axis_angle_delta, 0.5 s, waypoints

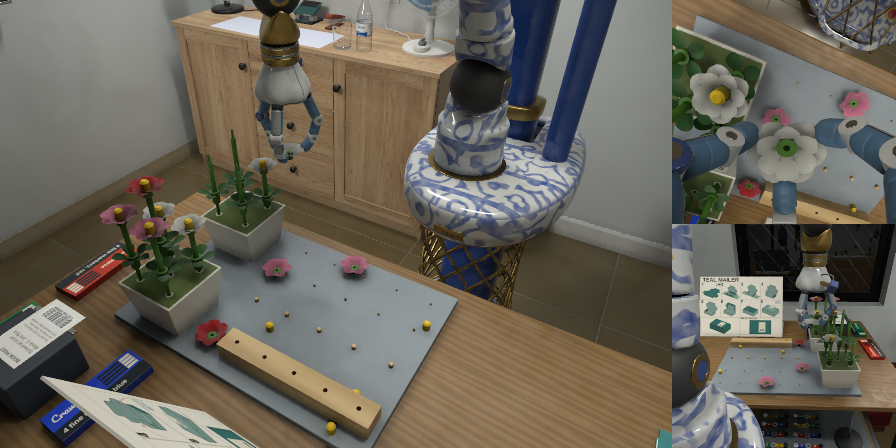R 373 -226 1024, 0 0 -100, 12 99 0, 44, tips 0 -28 147, 28 16 146, -26 16 146. Base. Camera 968 263 1426, -67 -44 -60, -54 84 -1

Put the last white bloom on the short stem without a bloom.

position: 1.1 -11.5 6.6; rotation: -0.08 0.04 -1.00 5.6; gripper: 2.9; thumb: 0.0 0.2 -0.1; index: -0.1 -0.1 0.0; middle: 0.2 -0.2 -0.1
